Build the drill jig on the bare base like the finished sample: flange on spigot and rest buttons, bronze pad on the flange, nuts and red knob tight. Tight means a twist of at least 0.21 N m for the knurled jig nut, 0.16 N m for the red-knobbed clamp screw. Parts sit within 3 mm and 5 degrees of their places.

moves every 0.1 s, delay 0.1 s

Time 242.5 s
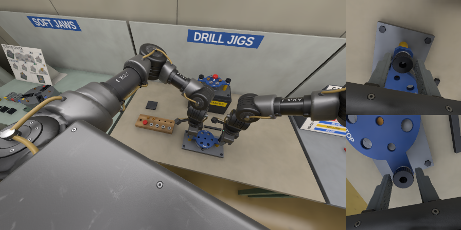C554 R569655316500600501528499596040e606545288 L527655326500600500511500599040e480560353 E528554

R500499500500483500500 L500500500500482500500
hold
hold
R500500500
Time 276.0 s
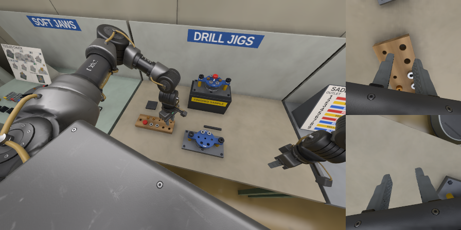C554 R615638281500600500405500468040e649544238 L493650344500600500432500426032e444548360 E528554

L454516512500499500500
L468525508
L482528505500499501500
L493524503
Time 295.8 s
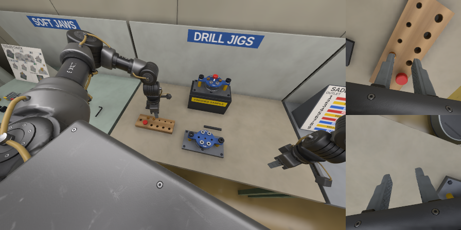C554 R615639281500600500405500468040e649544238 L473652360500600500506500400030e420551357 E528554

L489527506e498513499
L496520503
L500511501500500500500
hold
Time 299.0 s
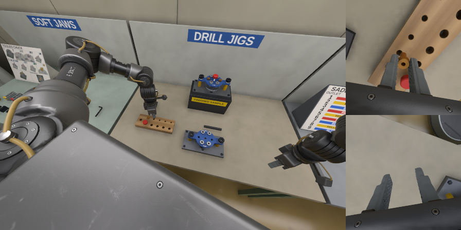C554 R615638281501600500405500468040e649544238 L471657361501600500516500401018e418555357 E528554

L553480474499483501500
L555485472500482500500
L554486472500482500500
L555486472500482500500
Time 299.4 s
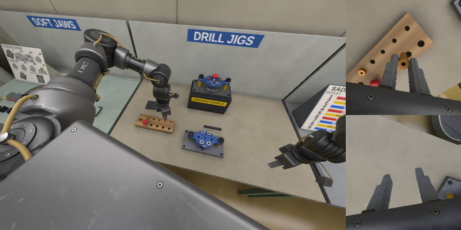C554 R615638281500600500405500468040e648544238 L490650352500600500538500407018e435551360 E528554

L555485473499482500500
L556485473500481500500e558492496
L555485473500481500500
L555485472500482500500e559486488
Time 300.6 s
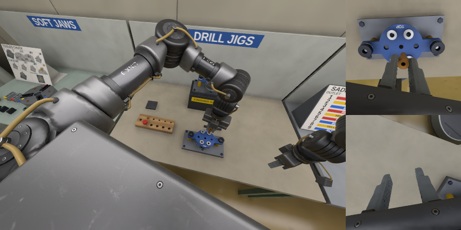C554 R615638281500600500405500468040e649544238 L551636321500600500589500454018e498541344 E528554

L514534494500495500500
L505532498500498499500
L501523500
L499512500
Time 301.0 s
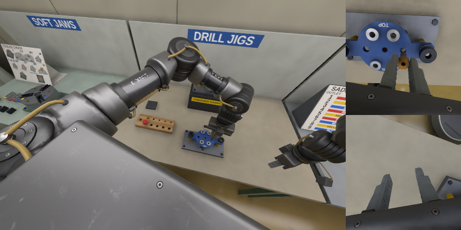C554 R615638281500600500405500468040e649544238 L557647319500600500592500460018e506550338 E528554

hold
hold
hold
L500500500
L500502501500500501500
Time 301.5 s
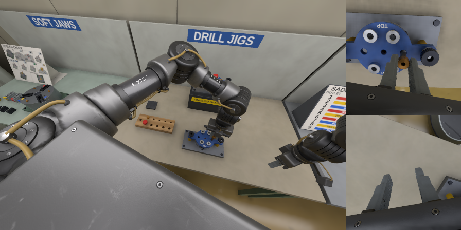C554 R615638281500600500405500468040e649544238 L557649319500600500592500460018e506552339 E528554

L500503501
L500505501
L500505500
L500506500
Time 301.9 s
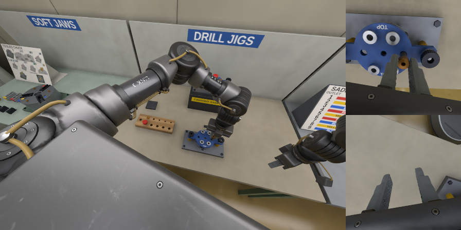C554 R615638281500600500405500468040e649544238 L557650319500600500592500460018e507553338 E528554

L500506500
L500507500
L500506500
L500506500
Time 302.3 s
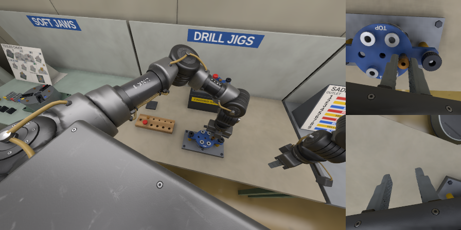C554 R615638281500600500405500468040e649544238 L557653319499600500592500460018e507555338 E528554

L500506500
L500506500
L500506500
L500506501
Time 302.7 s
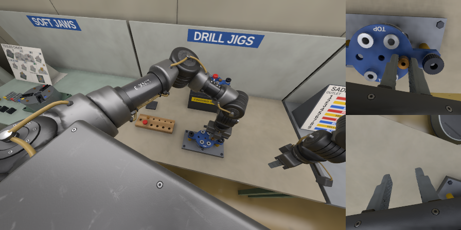C554 R615638281500600500405500468040e649544238 L557655319499600500592500460018e507557338 E528554

L500505501
hold
hold
hold
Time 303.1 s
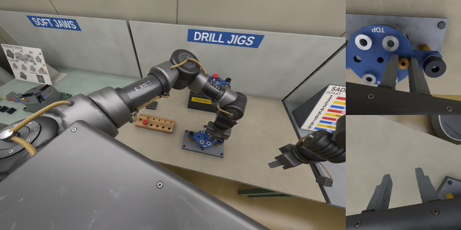C554 R615638281500600500405500468040e649544238 L557657319499600500592500460018e507558338 E528554

L500501501500500500510
hold
hold
hold
L500496499
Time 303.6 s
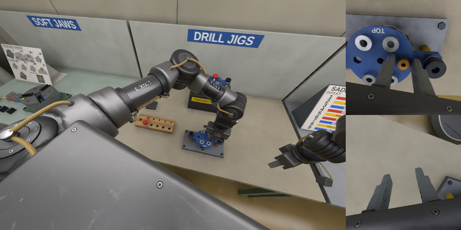C554 R615638281500600500405500468040e649544238 L557657319499600500592500460028e507558337 E528554

L500490499
L496480501501500499500
L488469505
L475468512
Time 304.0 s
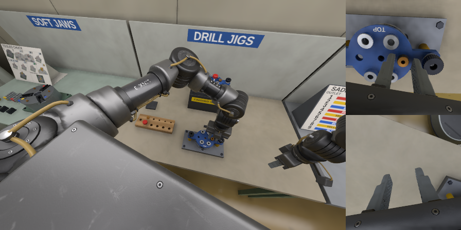C554 R615638281500600500405500468040e649544238 L557654319500600500592500460028e507556338 E528554

L460479519e463480527
L448493524e455487529
L443501526
L444503526
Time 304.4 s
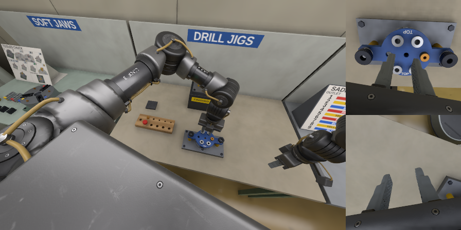C554 R615638281500600500405500468040e649544238 L544646325501600501592500460028e494548347 E528554

L444504525
L445504525
L445504526
L444504526
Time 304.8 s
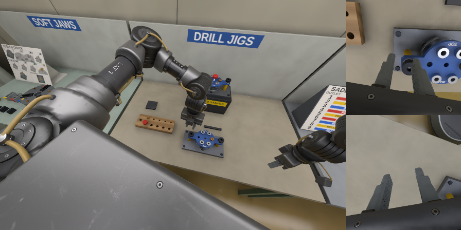C554 R615639281500600500405500468040e649544238 L523647335501600501592500460028e474548356 E528554

L444503526e444497509
L444503525e443495506
L445503526
L445503526
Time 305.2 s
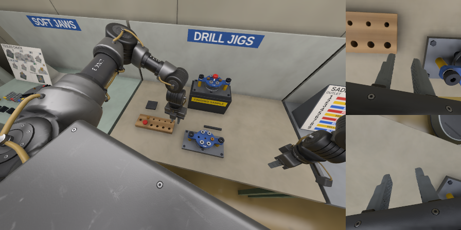C554 R615638281500600500405500468040e649544238 L502648345500600500592500460028e452547360 E528554

L444504525
L443504526
L444504526
L445505526
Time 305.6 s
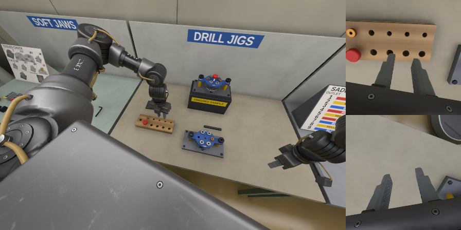C554 R615638281500600500405500468040e649544238 L480650354500600500592500460028e429548359 E528554

L447507524e451508485
L454514521e460513487
L467524515e477516491
L482528509
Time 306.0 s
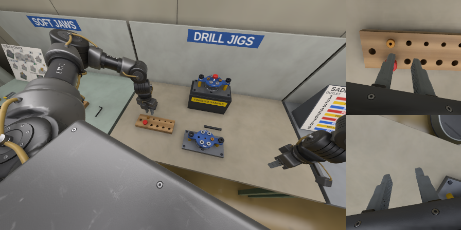C554 R615638281500600500405500468040e649544238 L461653364500600500592500460028e410550354 E528554

L493525504
L499516501
hold
hold
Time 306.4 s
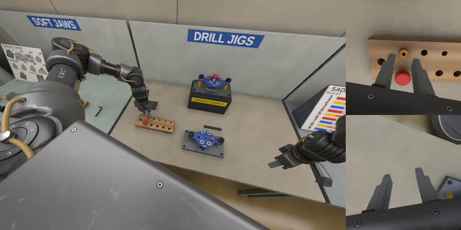C554 R615638281500600500405500468040e649544238 L456662366500600500592500460028e409555353 E528554

hold
hold
L500504500
L501509500
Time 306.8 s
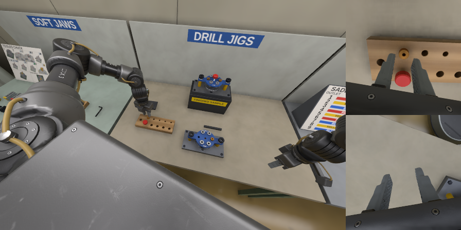C554 R615638281500600500405500468040e649544238 L456662366500600500592500460028e409556353 E528554

L501515500
L501518500
L500517500
L500513500
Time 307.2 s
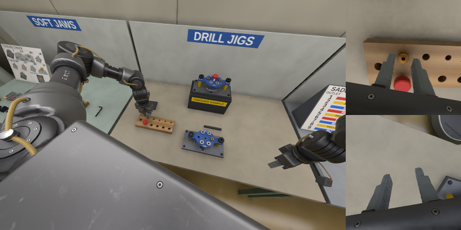C554 R615638281500600500405500468040e649544238 L456667366500600500592500460028e410559354 E528554

L500507500
L500503499
hold
L500500499500500501472
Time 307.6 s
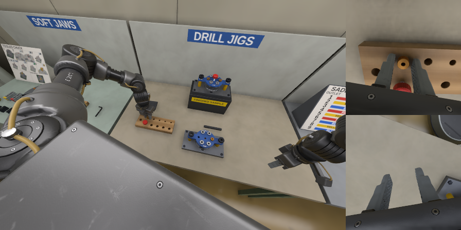C554 R615638281500600500405500468040e649544238 L456671366500600500592500460028e411561354 E528554

L500500500
hold
hold
hold
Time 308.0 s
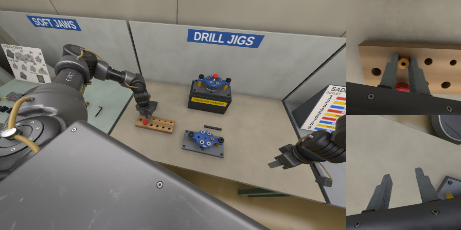C554 R615638281500600500405500468040e649544238 L456671366499600500592501460018e412561354 E528554

hold
L500493500500500499500
L500485500
L501473500
L504465498
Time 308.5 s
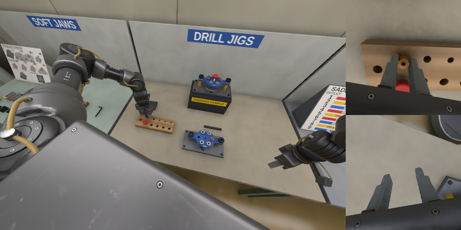C554 R615638281500600500405500468040e649544238 L456667366500600500592500460018e410560353 E528554

L516460491500499500500
L530462484500498500500e515478507
Re500500500 L544471477500498500500e532483512
L551481474499498500500e544488514
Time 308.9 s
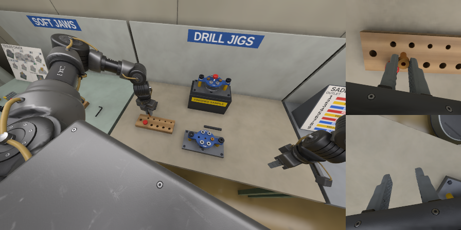C554 R615639281501600500405500468040e649544238 L464654362501600501592500462018e411553354 E528554

L554488471499497500500
L555489471499497500500
L555489471500497500500
L555489471500498500500
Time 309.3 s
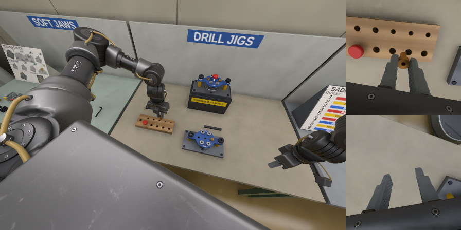C554 R615639281500600500405500468040e649544238 L484648351501600500594500465018e428549359 E528554

L554489471500498500500
L555489470499498500500e560495499
L554489471499497500500e560493495
L555488471500497500500e560492492
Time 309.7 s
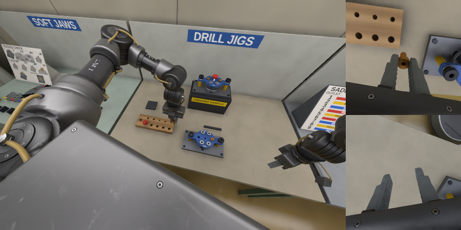C554 R615639281500600500405500468040e649544238 L504644341500600500595500468018e451548360 E528554

L555488471500497500500e561494487
L554489471e558496484
L553492472500498499500e553499482
L549498474500498499500e550501480
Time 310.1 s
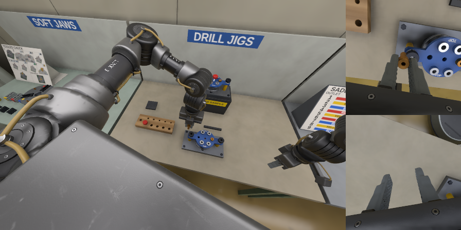C554 R615639281500600500405500468040e649544238 L525640330500600500596500471018e474546356 E528554

L537512481500498499500
L522525488
L508530495500499500500
L502523499
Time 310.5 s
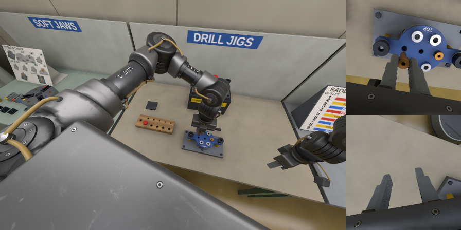C554 R615640281500600500405500468040e648545239 L538647323500600500596500473018e489550350 E528554

L500512501
hold
L500500500
hold
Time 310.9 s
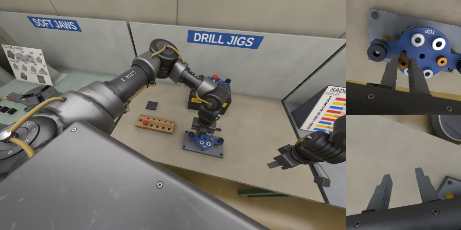C554 R615640281500600500405500468040e649545238 L538651323500600500596500474018e491555349 E528554

hold
hold
hold
L499500500
hold
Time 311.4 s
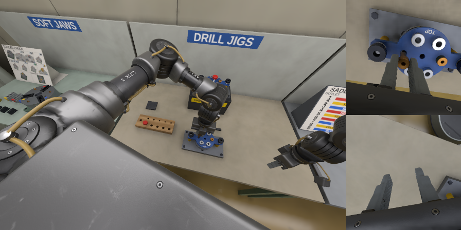C554 R615640281500600500405500468040e649545238 L538651323500600500596500473018e491555349 E528554

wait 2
L500501500
L500502500
L501504500
L501505500
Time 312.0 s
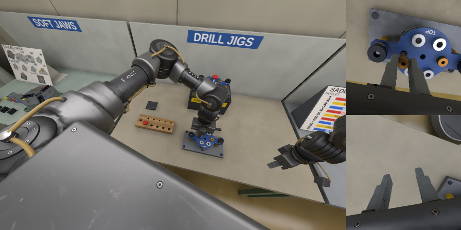C554 R615640281500600500405500468040e649545238 L538652323500600500596500473018e490555349 E528554

L500506500
L499506499
L499506500
L500506500
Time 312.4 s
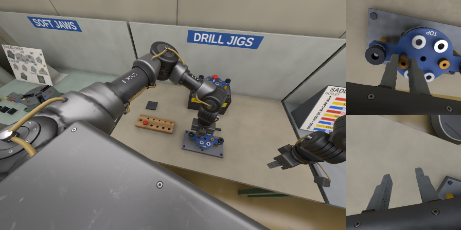C554 R615640281500600500405500468040e649545238 L538654323500600500596500473018e491557349 E528554

L500506500
L500506500
L500506500
L500506500
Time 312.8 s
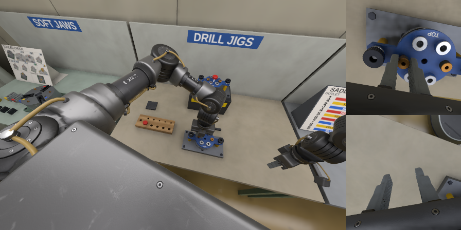C554 R615640281500600500405500468040e649545238 L538656323500600500596500473018e491559349 E528554

L500506500
L500506500
hold
hold
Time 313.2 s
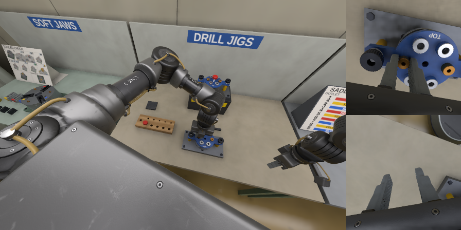C554 R615640281500600500405500468040e649545238 L538659323500600500596500473018e491561348 E528554

L499501500
hold
hold
L500501500500500500510
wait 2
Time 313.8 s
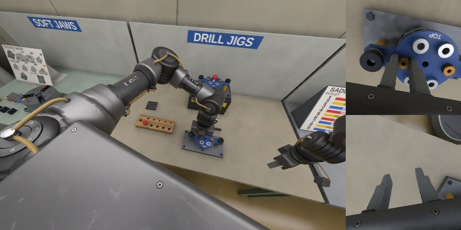C554 R615640281500600500405500468040e649545238 L538659323500600500596500473026e491561348 E528554

hold
L499496500
L499490500500500501500
L494481502500498501500
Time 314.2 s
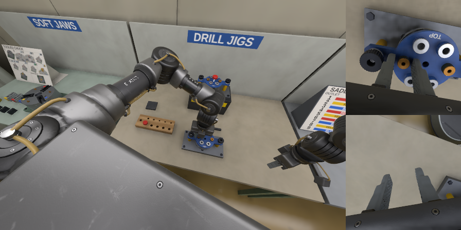C554 R615640281500600500405500468040e649545238 L538658323500600500596500473028e491561348 E528554

L485472505500495501500
L470473510500490500514
L455483516499485500500
L445494519499481500500e446495521
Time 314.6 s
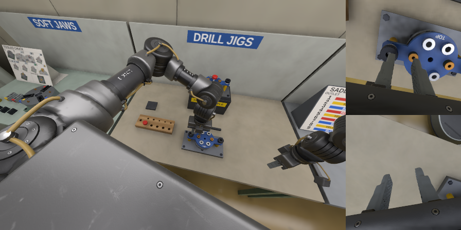C554 R614640281500600500405500468040e648545238 L531649326500600501598501482028e486555352 E528554

L442499521499479500500e443498518
L441500521500479500500e441496515
L441501521500479500500e436498512
L441501521500480500500
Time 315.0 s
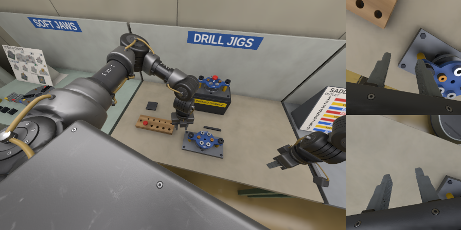C554 R615640281500600500405500468040e649545238 L510649333500600500600500509042e465554358 E528554

L442499521500480501500
L441500521500480501500
L441500521500479501500
L443500520500480500500
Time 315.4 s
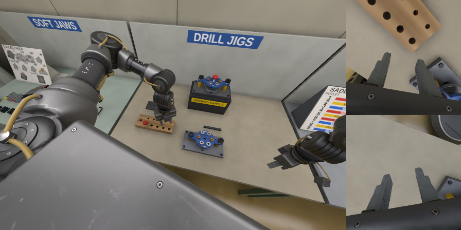C554 R615640281500600500405500468040e649545238 L487649341500600500594500535042e440553360 E528554

L442500521500479500500
L443501521500480500500e438497482
L443503521500480500500e443496479
L452510517500483500500e454503480
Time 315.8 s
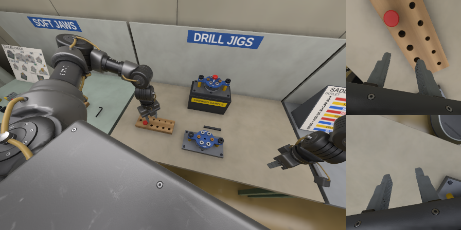C554 R615640281500600500405500468040e649545238 L466649349500600500581500559042e414553355 E528554

L465522512500488500500e472510486
L480527507500493501500e487516493
L492525504e499513499
L499516501
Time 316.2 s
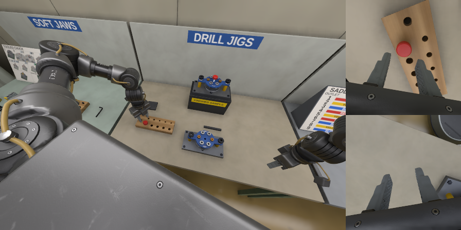C554 R615640281500600500405500468040e649545238 L453657354500600499571501570042e402555350 E528554

L500507500
hold
L500500499
hold
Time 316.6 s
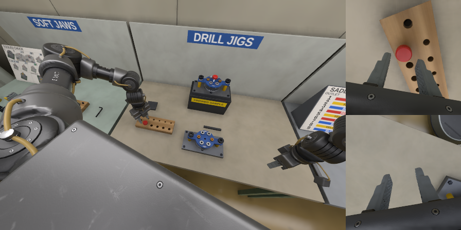C554 R615640281500600500405500468040e649545238 L453659354500600500571501570042e402558350 E528554

hold
hold
hold
hold
hold
